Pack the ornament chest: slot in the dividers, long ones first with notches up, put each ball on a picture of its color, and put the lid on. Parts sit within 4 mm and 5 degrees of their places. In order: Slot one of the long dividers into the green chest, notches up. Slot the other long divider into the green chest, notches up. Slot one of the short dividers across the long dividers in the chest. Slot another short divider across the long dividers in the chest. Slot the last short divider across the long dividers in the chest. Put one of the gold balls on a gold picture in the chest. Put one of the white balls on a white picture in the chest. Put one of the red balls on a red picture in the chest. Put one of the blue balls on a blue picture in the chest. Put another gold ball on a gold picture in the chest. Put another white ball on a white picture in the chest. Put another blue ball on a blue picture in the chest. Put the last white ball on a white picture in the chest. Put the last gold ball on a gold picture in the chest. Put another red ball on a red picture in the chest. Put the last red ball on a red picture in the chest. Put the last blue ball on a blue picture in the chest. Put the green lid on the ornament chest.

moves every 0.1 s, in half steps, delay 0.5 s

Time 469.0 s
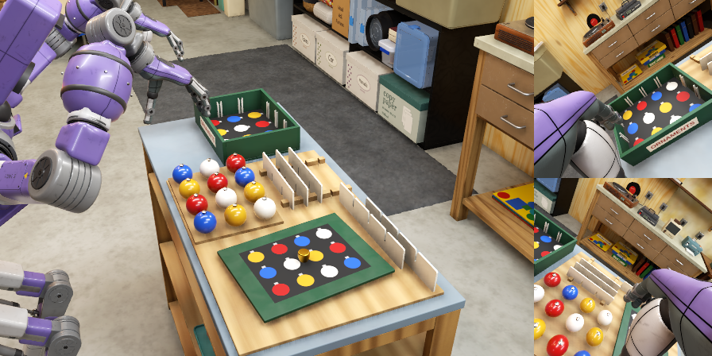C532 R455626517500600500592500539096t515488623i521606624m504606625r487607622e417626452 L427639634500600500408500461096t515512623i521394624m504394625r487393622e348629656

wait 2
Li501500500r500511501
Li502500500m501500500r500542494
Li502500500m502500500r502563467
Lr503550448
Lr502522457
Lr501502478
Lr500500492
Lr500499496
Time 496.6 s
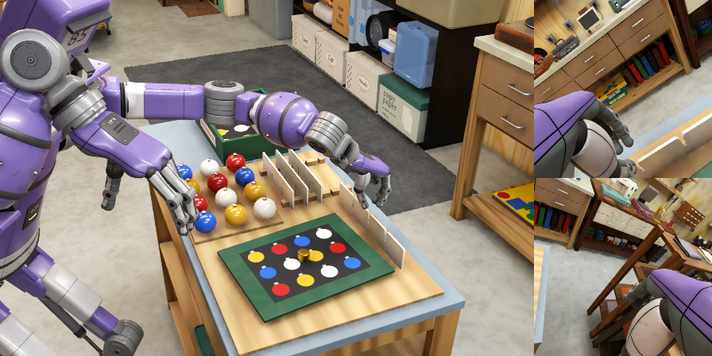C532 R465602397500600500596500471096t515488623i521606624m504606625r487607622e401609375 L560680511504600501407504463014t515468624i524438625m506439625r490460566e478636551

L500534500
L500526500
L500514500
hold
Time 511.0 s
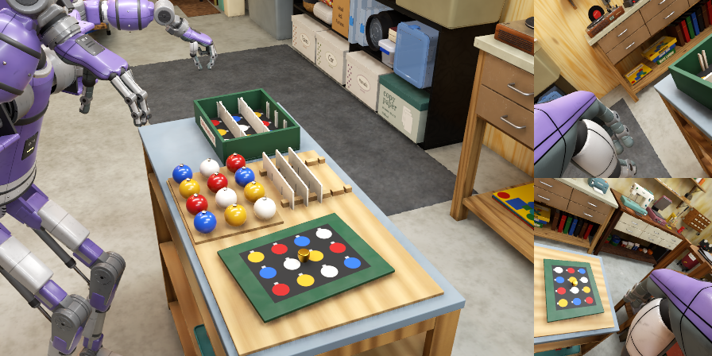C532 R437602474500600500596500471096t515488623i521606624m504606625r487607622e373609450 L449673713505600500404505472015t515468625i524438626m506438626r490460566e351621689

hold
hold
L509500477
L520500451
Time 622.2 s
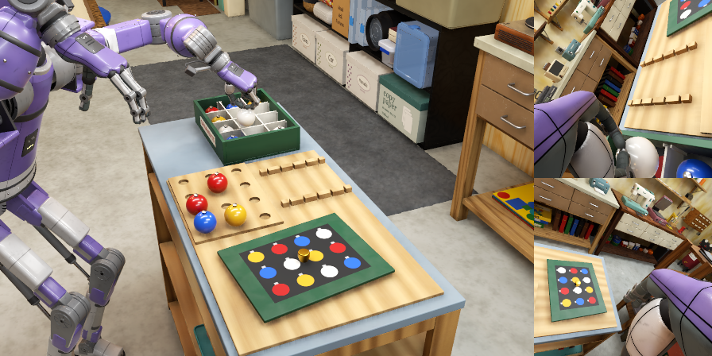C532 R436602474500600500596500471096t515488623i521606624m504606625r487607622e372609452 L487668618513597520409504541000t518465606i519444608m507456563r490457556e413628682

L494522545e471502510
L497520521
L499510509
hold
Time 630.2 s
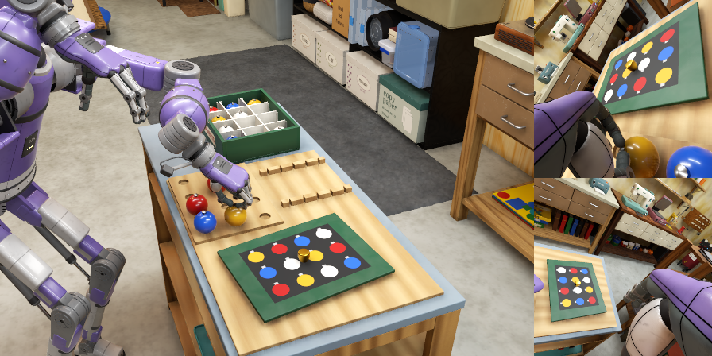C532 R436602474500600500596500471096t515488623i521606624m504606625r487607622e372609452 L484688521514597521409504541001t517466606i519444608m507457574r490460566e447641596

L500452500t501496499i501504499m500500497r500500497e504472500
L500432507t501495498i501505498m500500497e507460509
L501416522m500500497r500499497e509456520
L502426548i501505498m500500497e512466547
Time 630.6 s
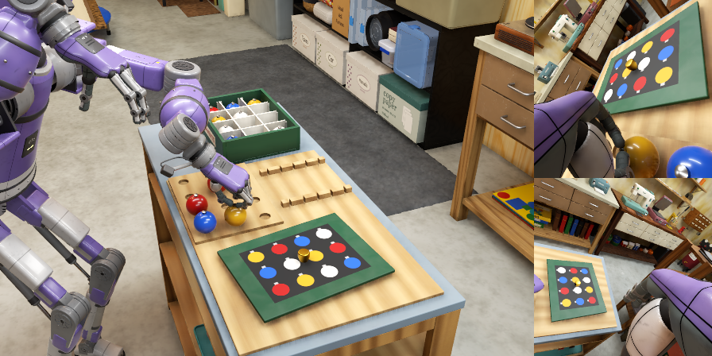C532 R436602474500600500596500471096t515488623i521606624m504606625r487607622e372609452 L484687521514597521409504541000t517465606i519444607m507457571r490460563e447641596

L503454581499500502500t501494497m500500497r500499497e513482580
L506478608m500500497e510492608
L506494615e503500613
L505500617m500499498r500499499e493504617
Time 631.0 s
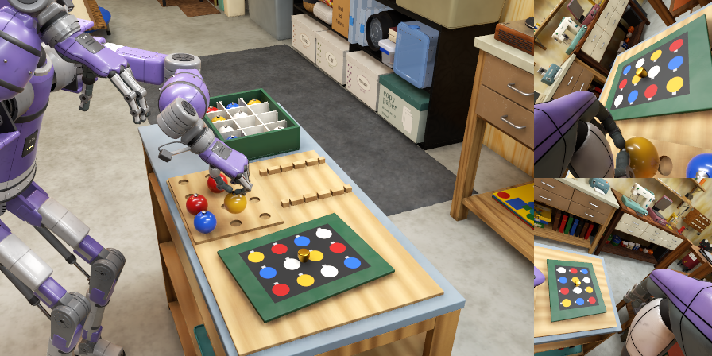C532 R436602474500600500596500471096t515488623i521606624m504606625r487607622e372609452 L484675523514597521409504541000t518465606i519444608m507456568r490459560e449633599

L503502616e485502612
L506502615
L506500615
L505500617
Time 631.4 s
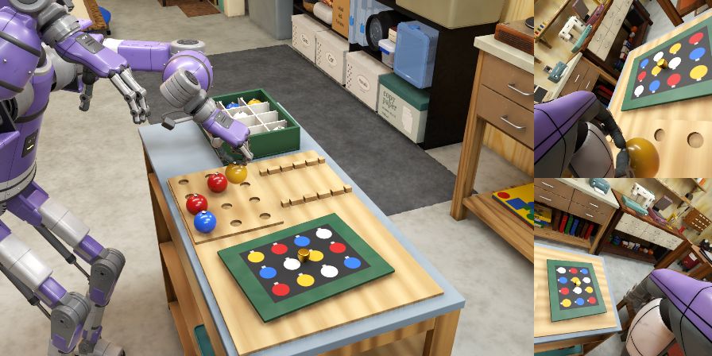C532 R437602475500600500596500471096t515488623i521606624m504606625r487607622e372609452 L485668543514597520409504541000t518465606i519444608m507456564r490458557e450631619

L505500617499500502500
L506500615e441492602
L505500612e437490590
L504500614e431490585
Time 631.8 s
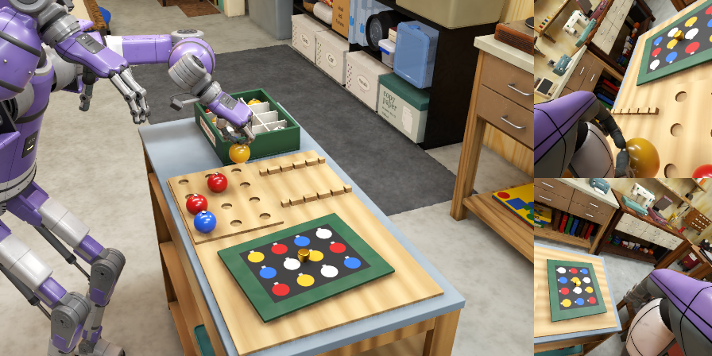C532 R436602474500600500596500471096t515488623i521606624m504606625r487607622e372609452 L486668567514597520409504541000t518465606i519444608m507455563r490457556e446632642

L504500614e428490578
L506502615e426488570
L506500615e420490564
L504500603e428490550
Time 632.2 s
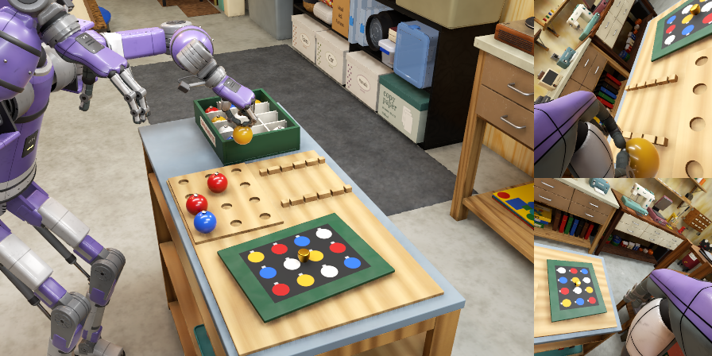C532 R436602474500600500596500471096t515488623i521606624m504606625r487607622e372609452 L487668592513597520409504541000t518465606i519444608m507455563r490457556e434631663

L504508591
L503516565
L502522543
L502520524
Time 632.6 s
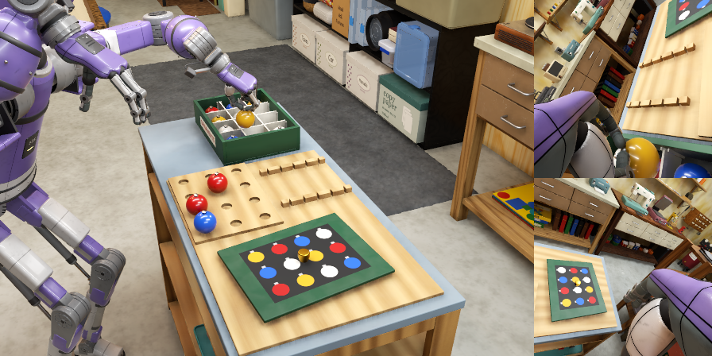C532 R436602474500600500596500471096t515488623i521606624m504606625r487607622e373610452 L488669616513597520409504541000t518465606i519444608m507455563r490457556e418629679

L501510510
hold
hold
hold
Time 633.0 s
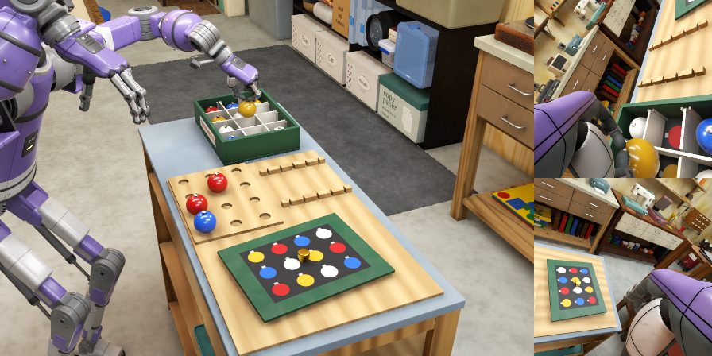C532 R436602474500600500596500471096t515488623i521606624m504606625r487607622e372609452 L489671631513597520409504541000t518465606i519444608m507455563r490457556e408628685

hold
hold
L499500497
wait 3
L500524500496500500500
L500550500493500500500
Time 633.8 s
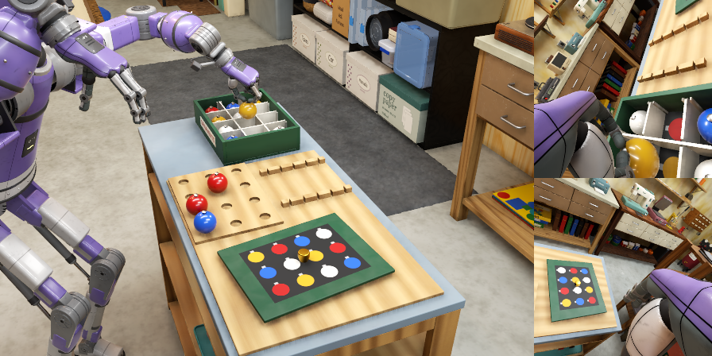C532 R436602474500600500596500471096t515488623i521606624m504606625r487607622e372609452 L489673632513597520409504541000t518465606i519444608m507455563r490457556e407628685

L500560500
L500558500t501495498i501506497
L501548498
L500536500
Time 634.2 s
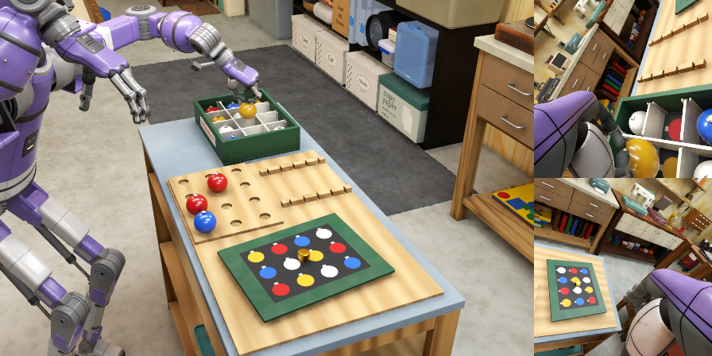C532 R436602474500600500596500471096t515488623i521606624m504606625r487607622e372609452 L489674631513597519409504541000t518465606i519444608m507455563r490457556e407628685

L500522500
L500514500
hold
hold
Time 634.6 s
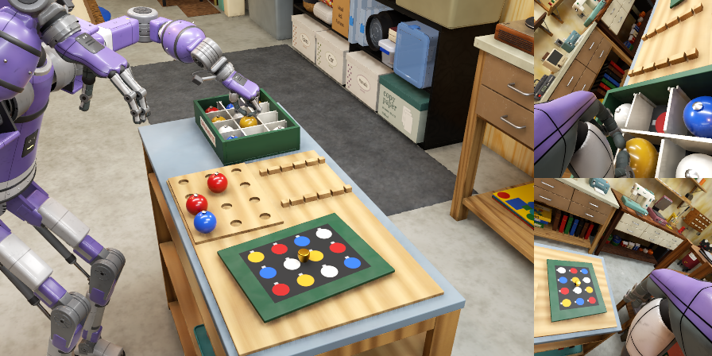C532 R436602474500600500596500471096t515488623i521606624m504606625r487607622e372609452 L489687631513598517409505541000t518465607i520445608m507455563r490457556e407630685

hold
L500502500502502501500t500497499i500503498
L500500500t500500501i500501500
L500500500500504500500t500501500i500499500
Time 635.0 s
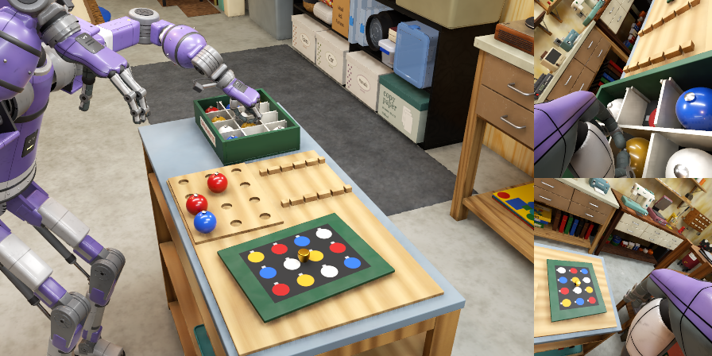C532 R436602474500600500596500471096t515488623i521606624m504606625r487607622e372609452 L489689631513598517409505541000t518465606i520445608m507455563r490457556e407630685

L500498500500504500500t500502500i500498500
Lt500503500i500497500
Lt500503500i499495500m500501503r500501502
Lt500501500m500501506r500501505
Lm500500506r500502506
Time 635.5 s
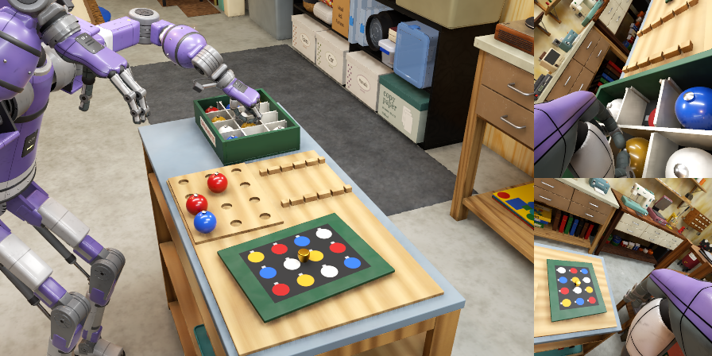C532 R436602474500600500596500471096t515488623i521606624m504606625r487607622e372609452 L489689631513598517409505542001t518465607i519445608m507455563r490457556e407630685

L500496500m500500506r500501506
L500474500m499500505r500501505
L499452495m499500504
L492442467
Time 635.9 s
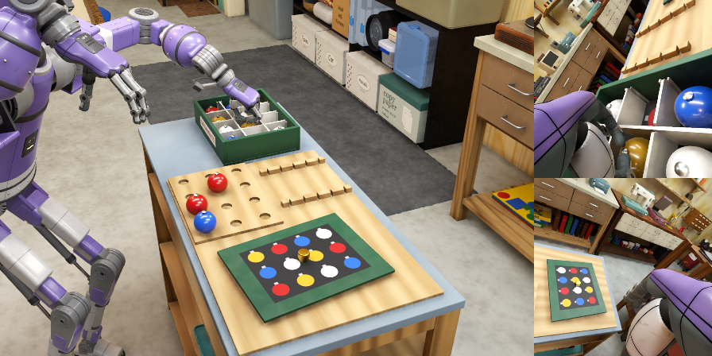C532 R436602474500600500596500471096t515488623i521606624m504606625r487607622e372609452 L489689631513598517410504543005t518468607i519440608m507456565r490458557e407630685

L484444437
L477464410m500500501e550504471
L474486394502500501500e562510462
L473498389e573514448
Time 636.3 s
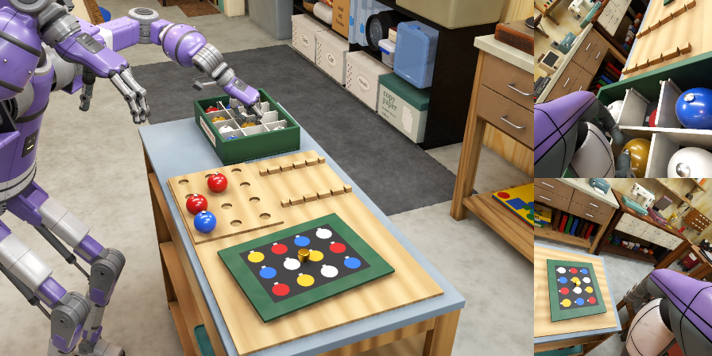C532 R437602474500600500596500471096t515488623i521606624m504606625r487607622e372609452 L489685631513598517410505543005t518468607i518439608m506457572r490460565e407629685

L473500389502498501500e577516437
L471500385e580512429
L471500388501498498500e576514419
L471500388e572516410
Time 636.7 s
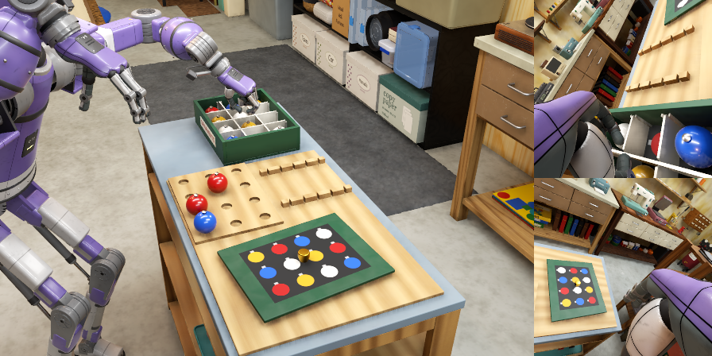C532 R436602474500600500596500471096t515488623i521606624m504606625r487607622e372609452 L485676617513598517410505543005t518468607i518439608m506456574r490460566e416630680

L474500391e564514401
L473502389503500499500e561508394
L474502391503498499500
L476502407
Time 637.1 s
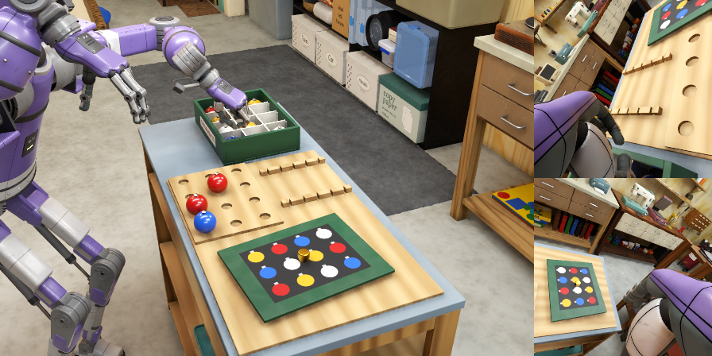C532 R436602474500600500596500471096t515488623i521606624m504606625r487607622e372610452 L478676590513597519409504542005t518468607i518439608m506457574r490460566e432633665

L480508423
L486516445500500500500
L492520467
L495514485
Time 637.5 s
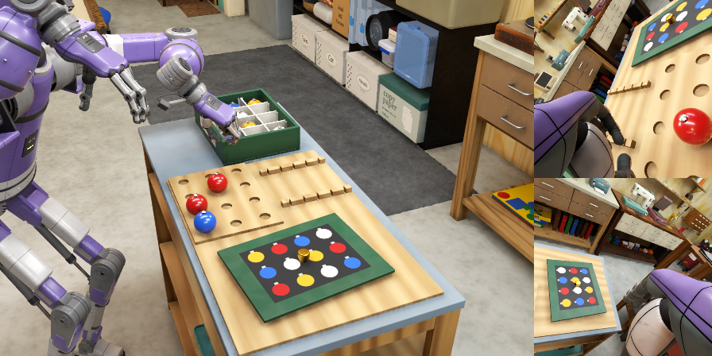C532 R436602474500600500596500471096t515488623i521606624m504606625r487607622e372609452 L473676570514597520409504541005t518468607i518439608m506457574r490460566e445635643

hold
L500500500
hold
hold
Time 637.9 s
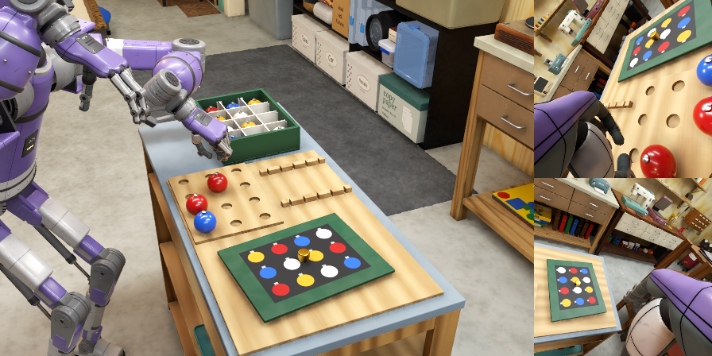C532 R436602474500600500596500471096t515488623i521606624m504606625r487607622e372609452 L470678555513597521409504541005t518468607i518439608m506457574r490460566e448638630

hold
L502514504
L505528508
L507536509e496510507
L507536509503500499500
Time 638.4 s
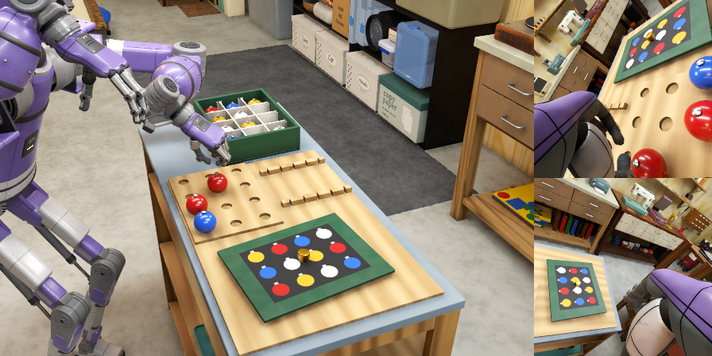C532 R436602474500600500596500471096t515488623i521606624m504606625r487607622e372609452 L469679554513597521409504541005t518468607i518439608m506457574r490460566e448639630

L505530508
L503524507500500500500
hold
L500504500
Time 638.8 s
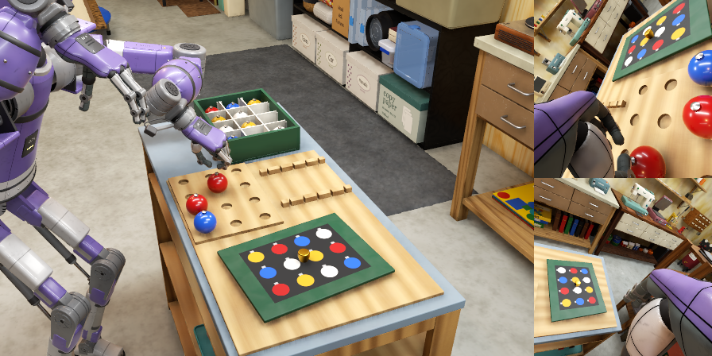C532 R436602474500600500596500471096t515488623i521606624m504606625r487607622e372609452 L470684555513597521409504541005t518468607i518439608m506457574r490460566e448641631

hold
L500502500
Lt500497500i500503500
Lt500495500i500505500
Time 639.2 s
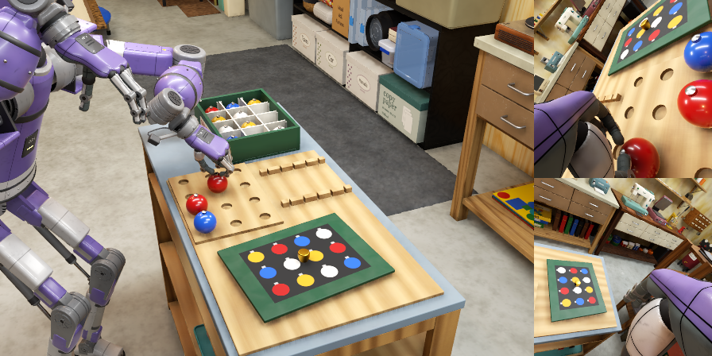C532 R436602474500600500596500471096t515488623i521606624m504606625r487607622e372609452 L471689556514597521409504541005t518468606i518439608m506457574r490460566e447642632

Li500505500
Lt500502501i500505500
Lt500502500i500501499
Lt501499499i501503498m500500499r500500499
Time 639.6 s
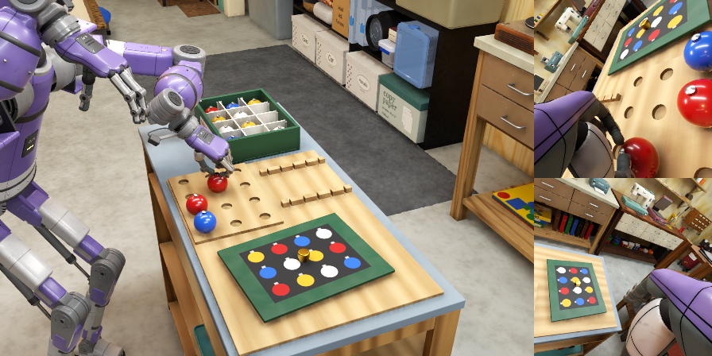C532 R436602474500600500596500471096t515488623i521606624m504606625r487607622e372609452 L471689556514597521409504541005t518467606i518439608m506457574r490460566e447643632

Lt501497498m500500497r500500497
L500494500t500497499i500503499
L500482500t500497499i500503499m500500497r500500497
L500464500i501504499m500500497r500500497
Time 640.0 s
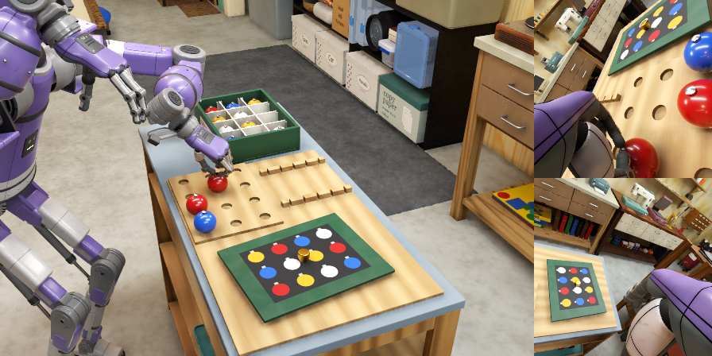C532 R436602474500600500596500471096t515488623i521606624m504606625r487607622e372609452 L471689556514597521409504541001t517466606i518443608m506457574r490460566e447642632

L502450501t500495498i501504498m500500497
L503430507500498500500t500494498i501505498m500500497r500500497
L507420516500494500500m500500497e505456512
L519434546500492500500m500500497r500499497e496460535
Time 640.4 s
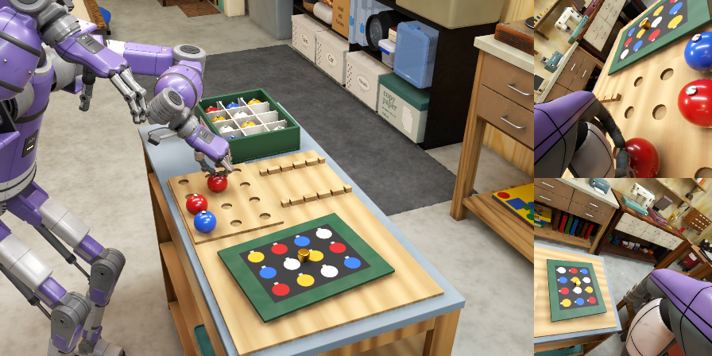C532 R437602474500600500596500471096t515488623i521606624m504606625r487607622e372609452 L471687556513597521409504541000t518465606i519444608m506456571r490460563e447642632

L531460574500490500500t501496498i500504498m500500497e484474562
L537482590499488502500t501498499i500503499m500499499r500498499
L541492596499488502500m500499501r500499501
L541500596500490500500i501503498m500500502r500500502
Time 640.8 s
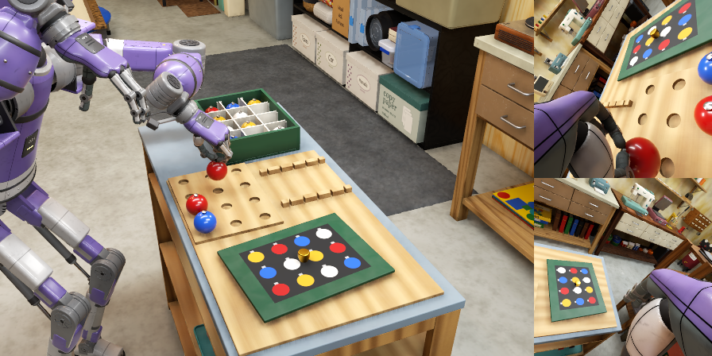C532 R436602474500600500596500471096t515488623i521606624m504606625r487607622e372609452 L472674558513597521408504539000t517465606i519444608m506456567r490460559e448635633

L541500596500490500500t500497498
L541500596500488500500t500496498e458492571
L539500595500488500500i500504498r500500499e458490563
L539500595500488500500m500499499r500499499e458494554
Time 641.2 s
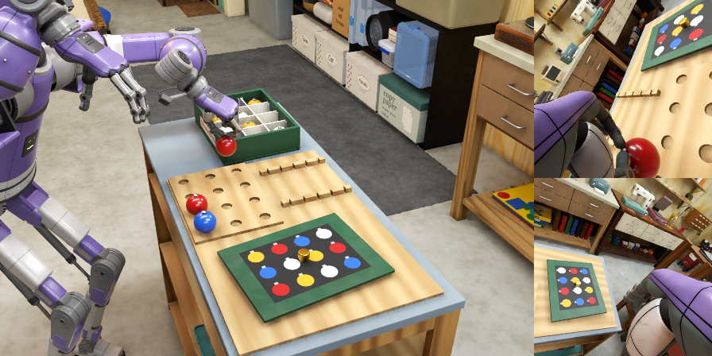C532 R436602475500600500596500471096t515488623i521606624m504606625r487607622e372609452 L479668575511597521405504532000t518465606i518444609m506456565r490458557e443632648

L535502586500490500500t501495498m500499498r500499498e462498545
L533506578500490500500t501496498e467498536
L526512562500490500500t501495498e474502529
L518518541i501505497m500500499e482504519
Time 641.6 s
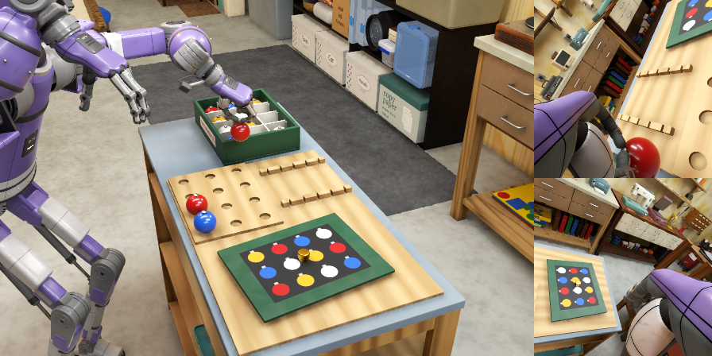C532 R436602474500600500596500471096t515488623i521606624m504606625r487607622e372609452 L487668596509597522403504524000t517465606i519444608m506456566r490458559e435631662

L511522525r500500499e488506512
L506514510m500500499e494502506
hold
hold
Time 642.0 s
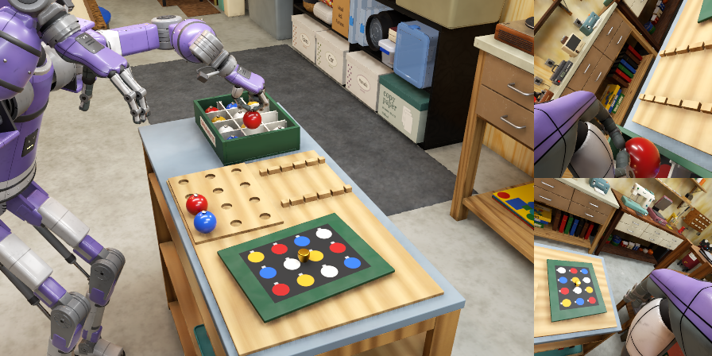C532 R436602474500600500596500471096t515488623i521606624m504606625r487607622e372609452 L494669612507597522401503517000t518465606i518444608m506455564r490457557e428631670

hold
L500526500499498502500
L499550502498498503500
L499562502
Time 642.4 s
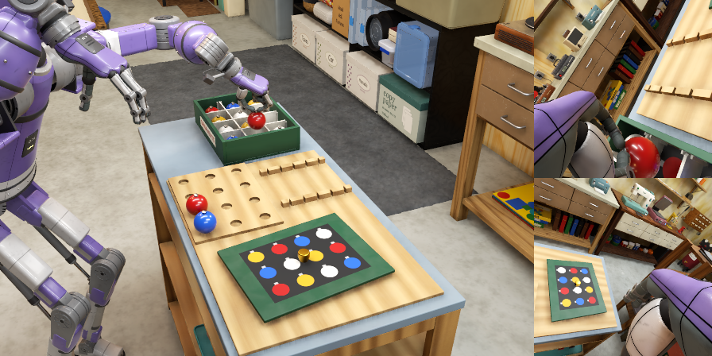C532 R436602474500600500596500471096t515488623i521606624m504606625r487607622e372609452 L495672615507597523401503516000t518465606i519444608m506455563r490457556e426631672

L500556500
L498546499
L500534500
L500524500
L500514500
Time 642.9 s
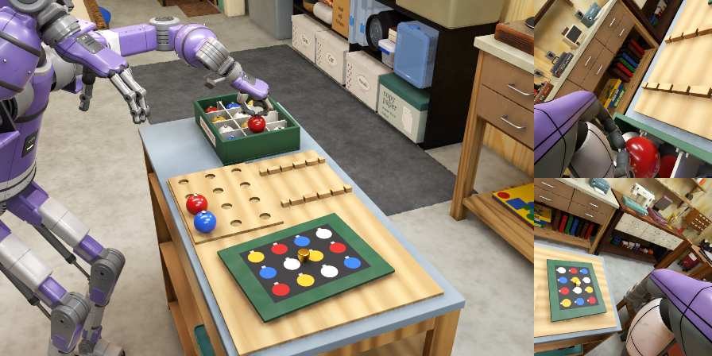C532 R436602474500600500596500471096t515488623i521606624m504606625r487607622e372609452 L495679615505597522401502515000t518465606i519444608m506455563r490457556e426634672

L500506500
hold
Lt500494497r500499500
hold
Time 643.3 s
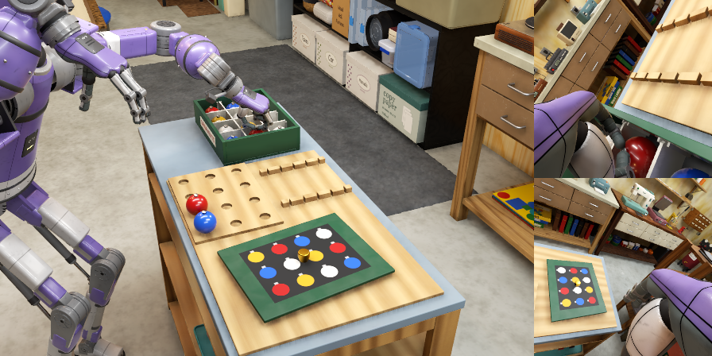C532 R436602474500600500596500471096t515488623i521606624m504606625r487607622e372609452 L495688615505597522401502515000t518465606i519444608m506455563r490457556e426637671

Lt500495498i501504498
L500502500502502501500t500498499i500501499r500501500
L500500500502504501500t501501500i500499500
L500498500t501502500
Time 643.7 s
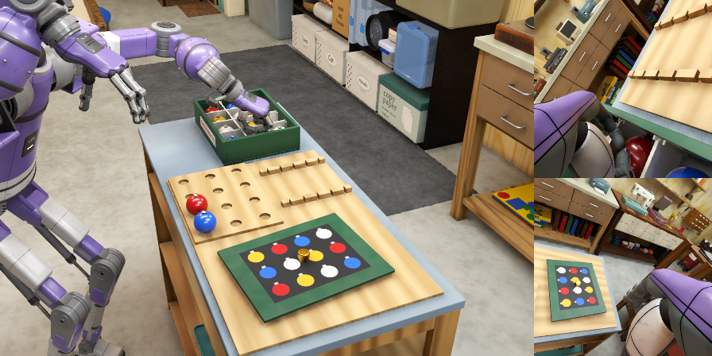C532 R436602474500600500596500471096t515488623i521606624m504606625r487607622e372609452 L495689615505597522401502515000t518465606i519444608m506455563r490457556e426637671

L500498500499504502500t501503500i500498500
L500498500t500504500i499495500m500501503r500501502
Lt499501500m500501506r500501505
Lm500500506r500501505
